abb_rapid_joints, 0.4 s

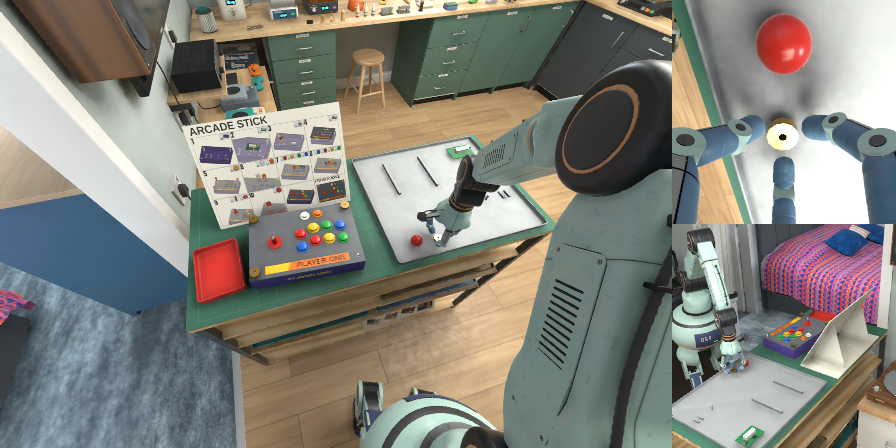R joints 4 33 105 1 35 8, 477 -30 28, 0 0 -100, 98 -21 0, 34, tips 0 -25 147, 21 12 146, -22 13 147. Torso joints 284. Base. Camera 43 219 673, 56 7 -83, 13 -99 0
MoveAbsJ [3.5,33.0,104.7,1.0,35.0,7.9], vmax, fine, tool0;
g_MoveTo 34.1;
Set_thumb [0.0,-25.3,146.6];
Set_index [21.4,12.1,146.3];
Set_middle [-21.9,12.5,146.7];
Set_torso [284.1];
Set_base [0.0,0.0,0.0];

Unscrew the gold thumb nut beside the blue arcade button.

MoveAbsJ [-2.0,29.0,102.9,-0.2,40.7,45.6], vmax, fine, tool0;
Set_index [21.5,11.5,146.1];
Set_middle [-21.7,12.5,146.8];
